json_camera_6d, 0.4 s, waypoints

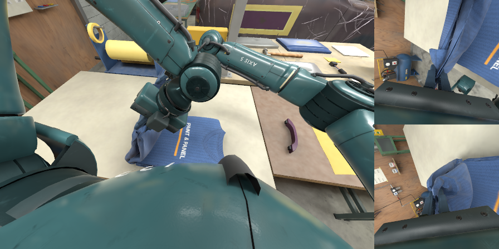R -95 -149 451, -79 31 53, 61 54 59, 9. L -120 6 330, -69 39 62, 72 49 49, 8. Base. Head 18 52. Camera 1340, 0 -61 -79
{"right": {"position": [-0.095, -0.149, 0.451], "rotation": [0.101, -0.785, 0.611, 0.605, 0.536, 0.589], "gripper": 0.009}, "left": {"position": [-0.120, 0.006, 0.330], "rotation": [0.109, -0.781, 0.615, 0.720, 0.488, 0.493], "gripper": 0.008}, "base": [0.000, 0.000, 0.000], "head": [0.313, 0.908]}

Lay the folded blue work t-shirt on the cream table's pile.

{"right": {"position": [0.017, -0.086, 0.502], "rotation": [0.133, -0.786, 0.604, 0.639, 0.534, 0.554], "gripper": 0.006}, "left": {"position": [-0.015, 0.068, 0.382], "rotation": [0.144, -0.779, 0.611, 0.714, 0.509, 0.481], "gripper": 0.005}, "base": [0.000, 0.000, 0.000], "head": [0.312, 0.906]}
